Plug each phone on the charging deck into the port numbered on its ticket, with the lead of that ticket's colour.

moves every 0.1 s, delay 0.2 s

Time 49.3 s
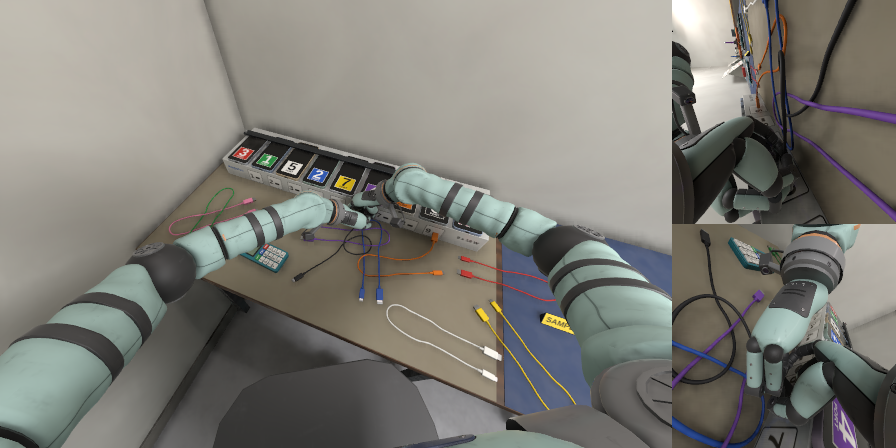C555 R522638355503599512407499537005t515527590i519552592m505538552e595584295 L521639353527569567407500537000t517466589i516453589m505463560e435588288 E491546

Lt499493497i501506498m500500497
Lt498495498i500505499
Lt498496498i500504499m500500498
L500498501t498500500i499500500m500500501
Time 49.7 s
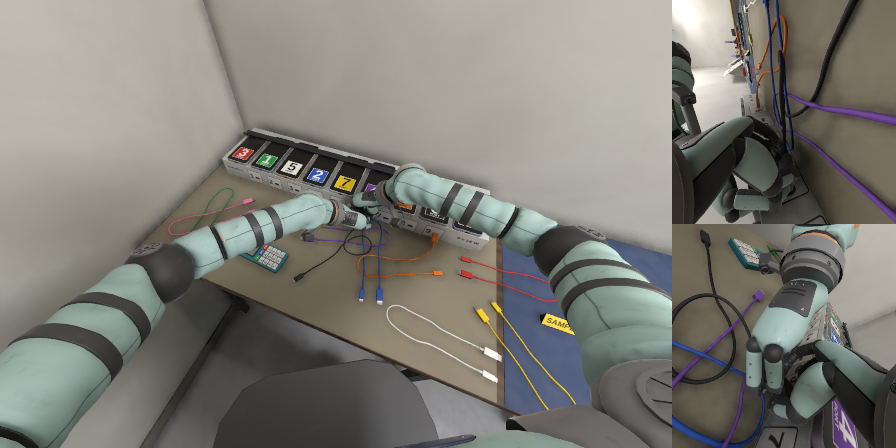C555 R522638355503599512407499537005t515527590i519551592m505538552e596584294 L520639352526569567407500537000t517466589i517453589m505463556e435587287 E491546

L500498500t497509502i498492501m500500505
R500499499t501511495 Lt497514501i498486502m500501506
L500498499t497515501i498486502m500500505
R500499498500500500500 L499494496t497515502i498488502m500500503
L497490492t497512501i499495501e490492504
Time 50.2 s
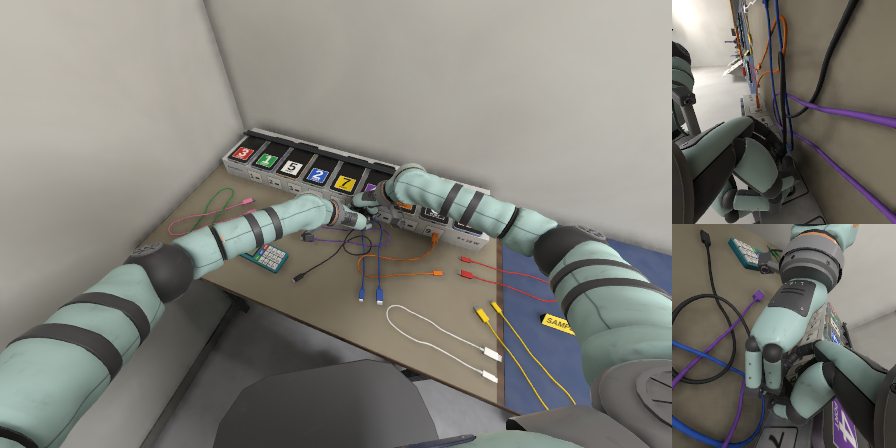C555 R522638354503599512407499537005t515527590i519551592m505538552e596584294 L520639352526569567407500537002t516471589i515448590m505464559e435587287 E491546

R499498498500500500500 L493486488t497509501i500499500
Rt502511495i498487492 L488483485499501500500t497505500i500502500
L487484485t500498500
L489488488t501495500i500501500
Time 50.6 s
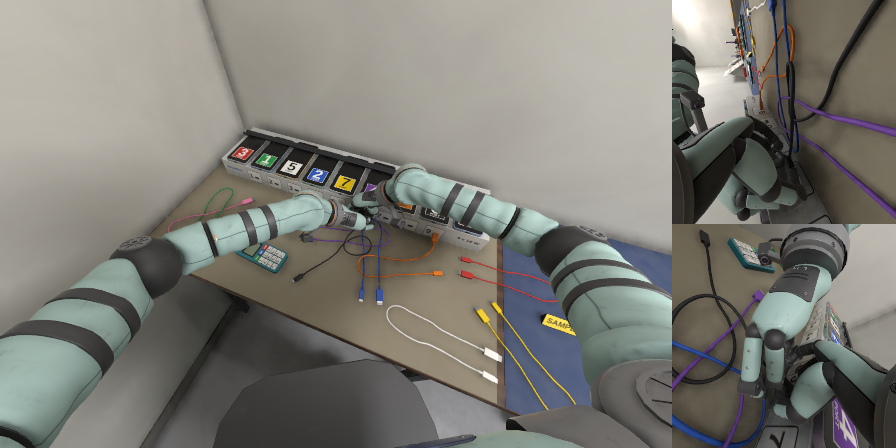C555 R522638354503599511407499537004t515527590i519551592m505538552e596584293 L519636349526569568407500536023t513486591i514438592m505464562e430584288 E491546

L494493493
Lt501496500
L500498497
Rt503512495
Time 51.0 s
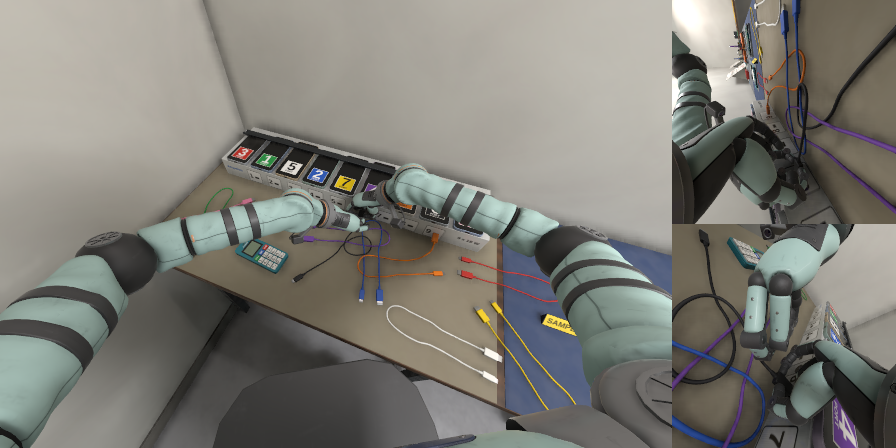C555 R522638354503599511407499538004t515527590i520551592m505538552e596584293 L515631345527570567407500537020t513484591i514439592m505464562e423582288 E491546

hold
Rt502509496 Lt500499500i500503500
Rt501503499i499496498 L499496497t500497500i500504500
R499499498t500499500i500501500 L498494495t500497500
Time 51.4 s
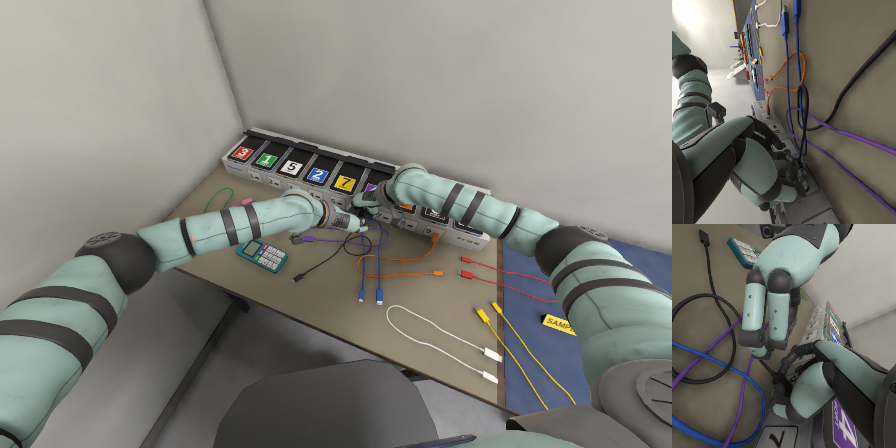C555 R522638354503599511407499538004t515527590i520551592m505538552e596584293 L515631345527570566407500537018t514482591i514439592m505464562e422582288 E491546

R500498498500500500500t500499500 L496491492t500498499i500503499
Rt500498500i501503500 L494487488i500501500
Rt500497500 L491482483t500499499i500503499
Rt499495500i499506500m500499503 L488478478t501494498i501507497m500500498
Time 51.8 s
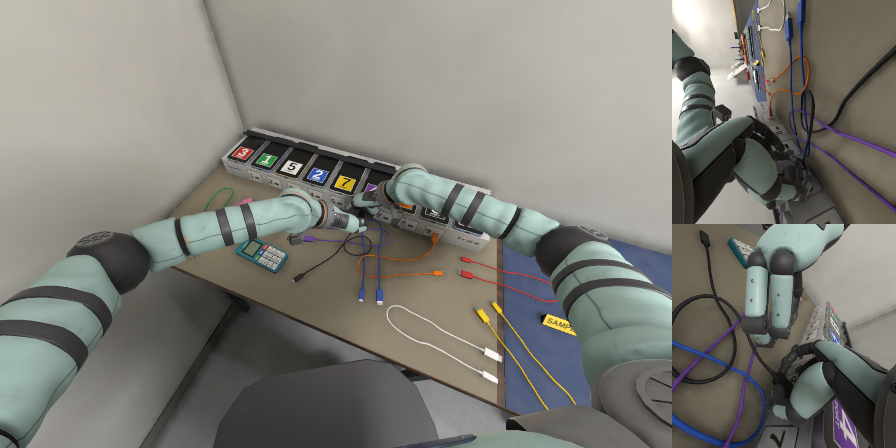C555 R522638354503599511407499538006t515526591i520553592m505538552e596584293 L514629343527570567407500537013t514479590i514443591m505464562e421581287 E491546

R499495499t499496500i496505500m500500505 L484474473t501499500i500499500m500500501
R499492498i495503500m500500506 L481471471m500500501
R498486495m500500505 L481473472
R497479491i497500499m500500505 L483477475
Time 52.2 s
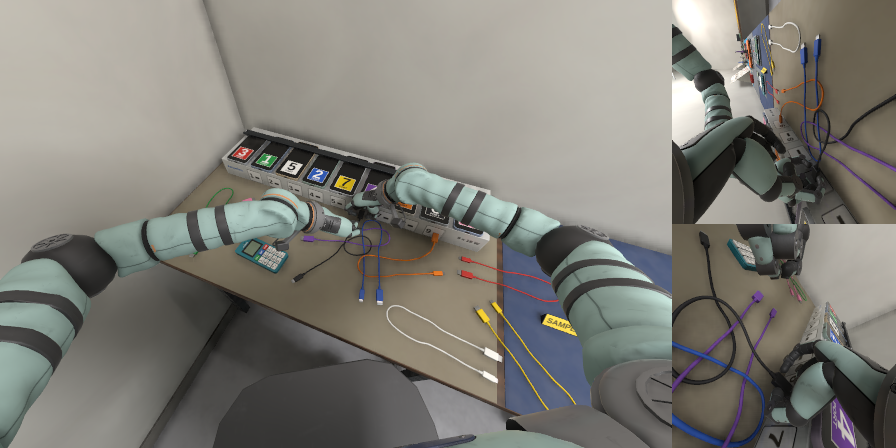C555 R522637354503599511407499538013t515522590i519558592m505537556e596583293 L508619333527569567407500537008t514476589i515446590m505464561e411579285 E491546

R495471486m500499504 L488483482
R492466481 L493488488
R492465479i499500500 L496493494
R492468479
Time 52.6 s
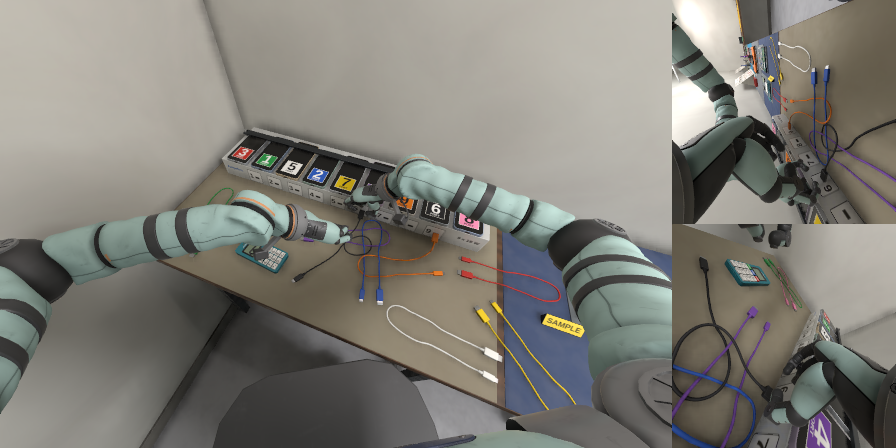C555 R520627349503599511407498538013t514521590i515558591m505537562e599580294 L502610324527569567407500537011t515477590i514443591m505464562e401575281 E491546

R494476484 L500499499
R496484490
R498492494
hold
